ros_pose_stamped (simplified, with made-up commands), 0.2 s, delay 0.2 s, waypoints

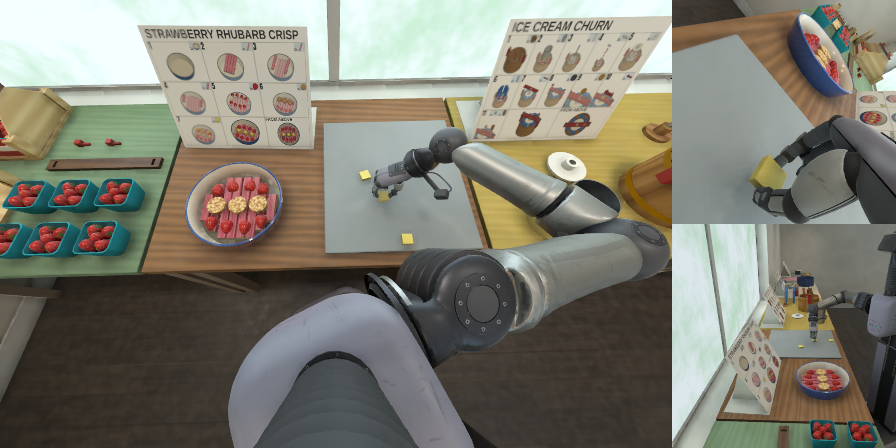R 326 -280 50, 0 0 -100, 45 89 0, 13, tips 13 20 104, 13 55 105, 6 37 55, -8 34 50. Base. Head -26 67. Camera 102 -28 581, 35 -17 -92, -44 -90 0
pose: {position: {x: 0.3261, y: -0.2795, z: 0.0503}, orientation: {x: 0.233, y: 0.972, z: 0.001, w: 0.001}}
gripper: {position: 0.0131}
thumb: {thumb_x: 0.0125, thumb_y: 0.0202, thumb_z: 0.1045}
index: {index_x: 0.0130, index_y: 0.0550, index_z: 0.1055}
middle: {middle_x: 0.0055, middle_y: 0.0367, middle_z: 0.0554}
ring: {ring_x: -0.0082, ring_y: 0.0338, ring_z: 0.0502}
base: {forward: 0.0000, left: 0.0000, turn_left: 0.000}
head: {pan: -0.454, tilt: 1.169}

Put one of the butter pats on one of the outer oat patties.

pose: {position: {x: 0.3652, y: -0.1910, z: 0.0780}, orientation: {x: 0.233, y: 0.973, z: -0.001, w: -0.001}}
gripper: {position: 0.0000}
thumb: {thumb_x: 0.0135, thumb_y: 0.0337, thumb_z: 0.1008}
index: {index_x: 0.0148, index_y: 0.0422, index_z: 0.1016}
middle: {middle_x: 0.0055, middle_y: 0.0367, middle_z: 0.0534}
ring: {ring_x: -0.0082, ring_y: 0.0338, ring_z: 0.0487}
base: {forward: -0.0001, left: 0.0000, turn_left: 0.000}
head: {pan: -0.454, tilt: 1.167}
